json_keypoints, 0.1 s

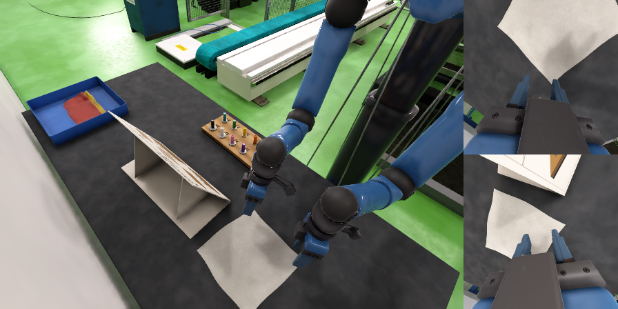R 559 -69 109, 21 -1 -98, -81 -57 -17, 44. L 557 130 110, 22 -1 -98, -80 -57 -17, 44. Base. Camera 870 178 786, -45 -49 -75, -76 65 3
{"right": {"points": [533.3, -67.5, 226.0, 584.9, -50.9, 114.3, 533.0, -87.4, 103.4]}, "left": {"points": [530.7, 130.7, 226.8, 531.1, 111.1, 104.1, 582.6, 148.0, 115.2]}, "base": [0.0, 0.0, 0.000]}

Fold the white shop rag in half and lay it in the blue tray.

{"right": {"points": [552.9, -66.0, 219.5, 603.1, -53.8, 106.5, 546.6, -83.0, 96.6]}, "left": {"points": [550.9, 127.9, 219.5, 544.0, 111.7, 96.5, 600.6, 140.8, 106.3]}, "base": [0.0, -0.1, 0.000]}
